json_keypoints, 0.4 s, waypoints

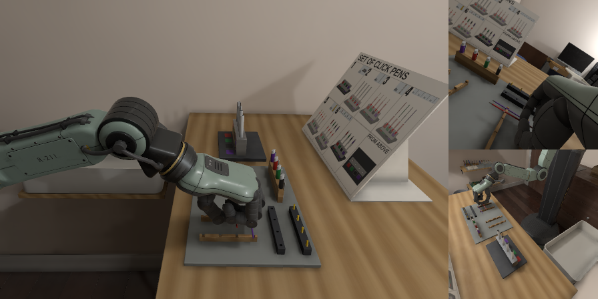R 677 -134 858, 22 8 -97, 96 -19 20, 0, tips 23 47 128, 26 62 131, 8 52 85, -13 48 75. Camera 544 -578 1225, 20 88 -43, 98 -21 3
{"arm": {"points": [651.2, -143.1, 974.6, 667.5, -131.7, 855.9, 686.7, -135.6, 859.8], "thumb": [22.6, 47.4, 128.4], "index": [25.5, 62.1, 130.5], "middle": [8.4, 52.3, 84.7], "ring": [-13.2, 48.1, 75.4]}}

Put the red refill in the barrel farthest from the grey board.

{"arm": {"points": [651.6, -142.2, 995.6, 667.1, -131.5, 876.7, 686.4, -135.2, 880.5], "thumb": [22.6, 52.4, 125.4], "index": [25.5, 57.6, 128.0], "middle": [8.4, 52.4, 79.4], "ring": [-13.2, 48.6, 71.2]}}
